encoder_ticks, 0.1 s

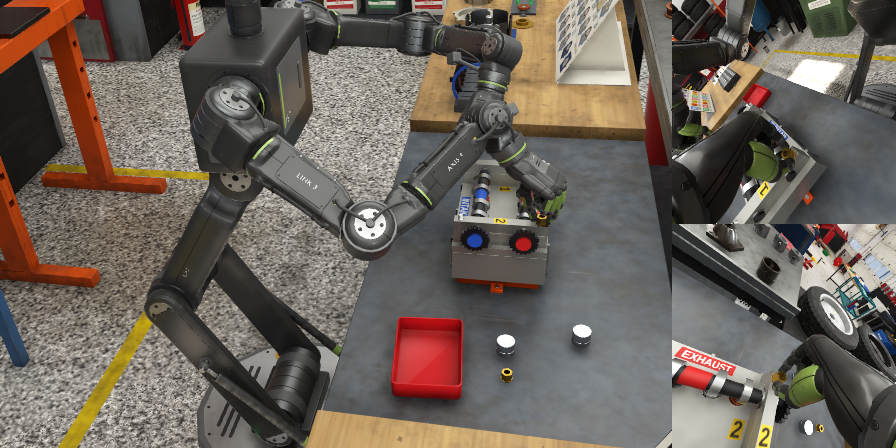R joints 58 19 -49 89 24 -94 53, 598 -108 167, 0 -1 -100, 99 -17 0, 4, tips 16 34 123, 16 60 125, 7 45 63, -10 42 57, -22 41 51. L joints 69 38 -65 91 105 -84 -61, 449 109 167, 0 1 -100, 35 94 1, 3, tips 14 -34 124, 16 -61 125, 7 -44 67, -10 -41 60, -21 -41 54. Torso joints 463. Base. Camera 560 -1371 1026, -23 79 -57, 97 22 -7
2713,2260,1486,3059,2321,976,2650,4,16,34,123,16,60,125,7,45,63,-10,42,57,-22,41,51,2830,2480,1308,3084,3246,1094,1350,3,14,-34,124,16,-61,125,7,-44,67,-10,-41,60,-21,-41,54,463,0,0,2048

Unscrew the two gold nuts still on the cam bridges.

2704,2332,1513,3058,2520,1140,2332,0,17,50,117,19,40,117,7,45,63,-10,44,56,-21,42,51,2800,2574,1307,3240,3112,1271,1703,0,18,-50,118,18,-46,120,7,-44,64,-10,-42,57,-21,-42,52,464,0,0,2048
